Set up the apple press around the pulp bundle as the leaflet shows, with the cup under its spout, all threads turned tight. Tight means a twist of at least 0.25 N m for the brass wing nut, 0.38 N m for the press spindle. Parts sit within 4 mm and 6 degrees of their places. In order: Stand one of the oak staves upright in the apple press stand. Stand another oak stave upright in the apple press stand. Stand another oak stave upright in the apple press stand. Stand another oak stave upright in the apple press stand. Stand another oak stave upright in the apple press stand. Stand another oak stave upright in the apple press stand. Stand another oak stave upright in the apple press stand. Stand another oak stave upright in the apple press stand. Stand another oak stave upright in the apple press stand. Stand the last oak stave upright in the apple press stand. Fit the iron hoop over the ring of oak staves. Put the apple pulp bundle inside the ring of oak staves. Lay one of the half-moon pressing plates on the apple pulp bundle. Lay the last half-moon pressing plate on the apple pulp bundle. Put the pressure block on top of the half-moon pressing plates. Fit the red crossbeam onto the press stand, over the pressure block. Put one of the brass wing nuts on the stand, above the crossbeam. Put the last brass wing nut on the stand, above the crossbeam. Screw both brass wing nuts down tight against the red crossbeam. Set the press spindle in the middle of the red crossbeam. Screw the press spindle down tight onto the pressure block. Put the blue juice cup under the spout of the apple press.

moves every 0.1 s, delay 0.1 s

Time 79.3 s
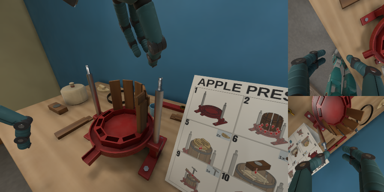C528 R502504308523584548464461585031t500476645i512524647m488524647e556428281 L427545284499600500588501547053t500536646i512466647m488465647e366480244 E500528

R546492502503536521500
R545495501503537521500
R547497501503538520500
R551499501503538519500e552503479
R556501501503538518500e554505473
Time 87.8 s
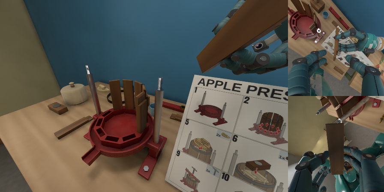C528 R530501295405529489529577444031t500476645i512525646m488525647e631465244 L523480282524592530595471512046t500532645i512469647m488469646e442447289 E500528

L505517506500501499500t500495500i500505500m500505500
L505519506t500495500i500505500m500505500
L505519506t500495500i500505500m500505500
L504514505t500495500i500505500m500505500
L502509503t500495500i500505500m500505500
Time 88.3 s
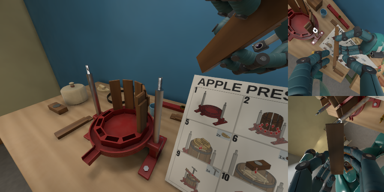C528 R530501295405529489529577444031t500476645i512525646m488525647e631465244 L525489286525592530595470511030t500524645i512477647m488477646e442453290 E500528

L501504501t500495500i500505500m500505500
L500502500t500495500i500505500m500505500
Lt500495500i500505500m500505500
Lt500495500i500505500m500505500
Lt500495500i500505500m500505500
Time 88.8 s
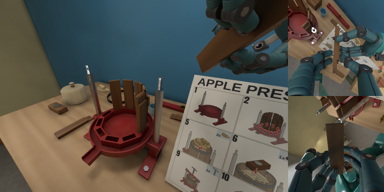C528 R530501295405529489529577444031t500476645i512525646m488525647e631465244 L526492287525592530595470511015t500516645i512484647m488484646e442455291 E500528

Lt500500499i500505500m500502500
Lt500494497i500504498m500504498
Lt500482491i500513494m500513494
Rt500524491i500479493m500479493 Lt500471485i500520490m500521490
Rt500508497i500493498m500493498 Lt500469482i500523488m500523488
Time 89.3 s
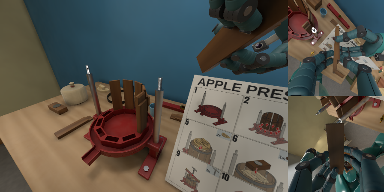C528 R530501295405529489529577444031t500476645i512525646m488525647e631465244 L526492287525592530595470511009t500514645i512488646m488487646e442455291 E500528

R501500500500499500500t500499500i500501500m500501500 L498500501500498500500
R508498501t500498500i500502500m500502500e501495497 L487500508498489496500m500524488
R517495503500501500500t500498500i500503500m500503500e503491492 L473500516496479492500t500471483
R527495507497502497500t500495500i500506500m500506500 L461501523495469487500
R534497511493502493500t500491500i500508500m500509500 L453504528493462484500
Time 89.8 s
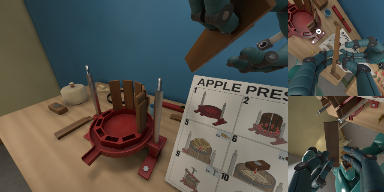C528 R534500295405529489529577444036t500473645i512527647m488526647e631463242 L520492290526591531590465527007t500512644i512488646m488487646e436457291 E500528

R541502521487506486500m500507500 L448506530492459482500
R543510531482509479500i500504500 L446509530492459481500
R536519536480512476500 L445514530491459480500
R525527538480514475500 L446520530491460480500
R514533538481516475500 L450528532491460479500
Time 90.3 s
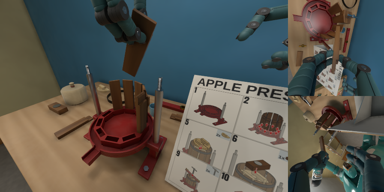C528 R555504308415552491539549422052t500465645i512534647m488535647e630458245 L492497306530587540530452583007t500512644i512488646m488487646e404469283 E500528

R506536538483518476500e477497536 L456534533490461478500
R499542539485520476500 L464536530490462478500
R495548539486521475500 L471535527490462477500
R492552535488523476500 L474537527489463476500
R490554532491524476500 L475539527489465477500
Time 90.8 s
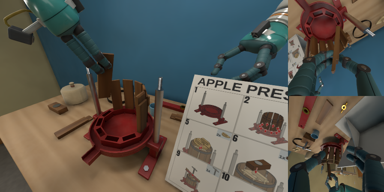C528 R560526329444582493520505402053t500465645i512535647m488535647e616458265 L469514323533582547448474581007t500512644i512488646m488487646e385487267 E500528

R488551527493524476500 L481532521492473482500
R487549523495525476500 L488521514495482488500
R486550520497526477500 L494510507498491494500
R485550519499526478500
R487540514500520483500e451518518
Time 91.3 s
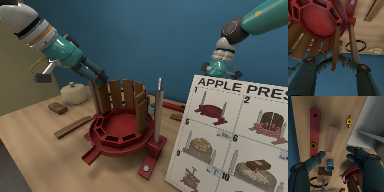C528 R555554343482598497472492404053t500465645i512535647m488535647e593464283 L460529333535578551415504552007t500512644i512488646m488487646e382500259 E500528

R490527509501513489500e465514510
R495514504501506495500e482508504
hold
hold
hold
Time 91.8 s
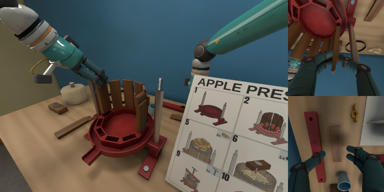C528 R552567348500600499451499413053t500465645i512535647m488535647e577471288 L460529333535578552415503552007t500512644i512488646m488487646e382500259 E500528

R499509499 L499503499500499500500t500472483i500524487
R498517499 L499505498500498500500
R498523498 L500508498
R499525499 L500509500
R499524499 L500508500
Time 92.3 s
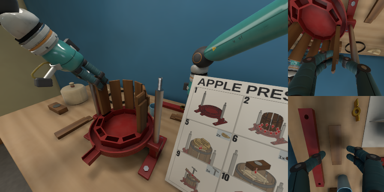C528 R551573347500600499452499412053t500465645i512535647m488535647e575476288 L460531332534578552414503551007t500512644i512488646m488487646e382502258 E500528

R499520499 L500506500
R500514500 L500504500
R500509500
R500505500
hold
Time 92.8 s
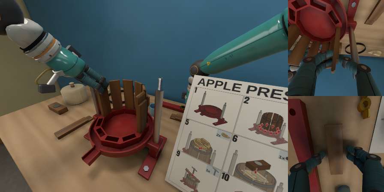C528 R551583347500600499452499412053t500465645i512535647m488535647e572484288 L460534332534578552414503551007t500512644i512488646m488487646e383503258 E500528

hold
Rt500508500i500492500m500492500 L500503500
Rt500512500i500488500m500488500 L500505501
Rt500512500i500488500m500488500 L500508501
Rt500501500i500497500m500496500 L500509501
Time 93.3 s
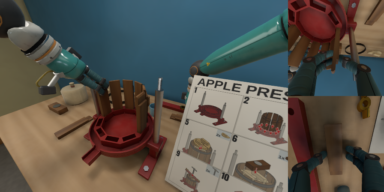C528 R551583347500600499452499412042t500470645i512530647m488530647e572484288 L460535332534578552414503551007t500512644i512488646m488487646e383504257 E500528

Rt500512497i500492498m500492498 L500508500499500500500
Rt500524490i500483494m500483494 L500505500
Rt500532485i500476491m500476491
Ri500476491 Lt500473484
Rt500530486i500474491m500475491
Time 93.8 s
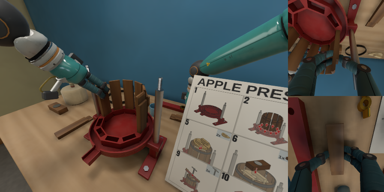C528 R551583347500600499452499412032t500476644i512525646m488525646e572484288 L460539332534579552414504551007t500512644i512488646m488487646e383505257 E500528

hold
R500500500 Lt500479489i500519491m500519491
R500493500 Lt500492497i500507498m500507498
R500483500 Lt500501500i500499500m500499500
R500467497500498504500 L500501500t500502500i500498500m500498500
R500454492499496509500 L500500500t500503500i500497500m500497500
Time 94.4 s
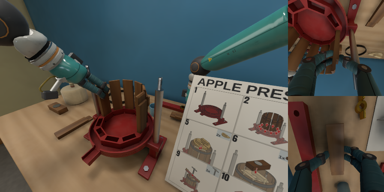C528 R551578347499600499452499412031t500477644i512525646m488525646e573481288 L460538332534579552414504551011t500514645i512486647m488486647e383505257 E500528

R500445489499495514500 L497493496t500503500i500496500m500496500
R499442486499494516500 L494485491t500509500i500491500m500492500e490488496
R498439485499494517500 L495476487501503502500
R497439486499494517500 L499467488501508505500
R498442486499493517500 L514458497502520512500t500502501i500498500
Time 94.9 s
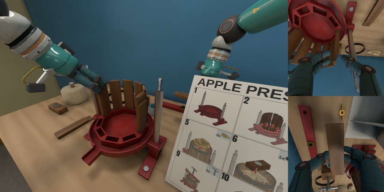C528 R549547340473596498463487408031t500477644i512525646m488525646e595462282 L458531328534579551416501554028t500523645i512478647m488478646e380501256 E500528

R498443486500493518500 L529450504503532518500
R498447486501494518500 L538444500504537520500
R496452485501495517500e521489481 L539441492504538519500
R493456484501495517500 L533447486504539517500
R491460483501494517500 L528454483504540515500
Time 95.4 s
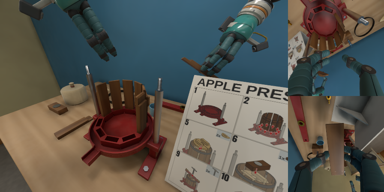C528 R546517332444583495479480404031t500477644i512525646m488525646e609453270 L475501326534587535466476591030t500524646i512477647m488477646e391481274 E500528

R487463479501495517500 L527456480504541513500
R481464475502496517500 L528455477504541512500
R472472468503495518500 L528458475504542510500
R465484463503496518500 L526465474504542509500
R461497461503496517500 L524475474504542507500e524474507
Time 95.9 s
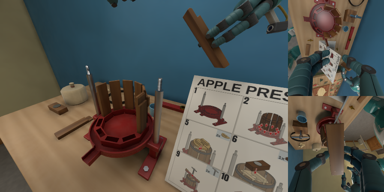C528 R535499318421561492494480402031t500477644i512525646m488525646e619453260 L490478313533593515546470584030t500524646i512477647m488477646e408462285 E500528

R462506461503496517500 L522485474503542505500e519479504
R463515457503497518500 L519501471503543503500e513489503
R467518456504498517500 L517514470503541501500e510502504
R477517464503499513500 L511520476502532500500
R487513476502499509500 L506519484501521500500
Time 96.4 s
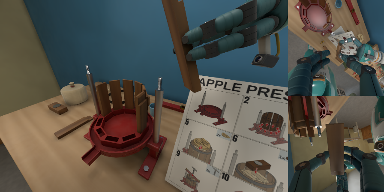C528 R515503295407534491505486401031t500477644i512525646m488525646e625463255 L501476297530595495593472524030t500524646i512477647m488477646e418454288 E500528

R495507489 L502511493500510500500
hold
R500501500
hold
L500501500
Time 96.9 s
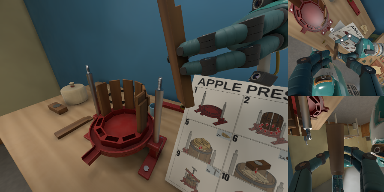C528 R513505291405529491506488401031t500477644i512525646m488525646e626468253 L502480294529595492595472511030t500524646i512477647m488477646e419458289 E500528

hold
L501504500500501499500t500494500i500505500m500505500
L503511499501502499500
L505519498501502500500t500494500i500505500
L507525497501502500500t500494500i500505500m500505500
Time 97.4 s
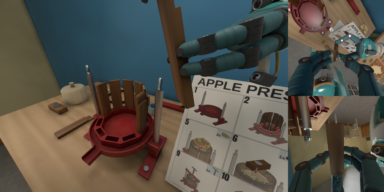C528 R513506291405529490506488401031t500477644i512525646m488525646e626468253 L503484294530595492595471509021t500519646i512481647m488481646e419460289 E500528

L507524497t500494500i500505500m500505500
L505517498t500494500i500505500m500505500
L503510499t500499500i500505500m500505500
Li500501500m500502500
Lt500486494i500509497m500508497
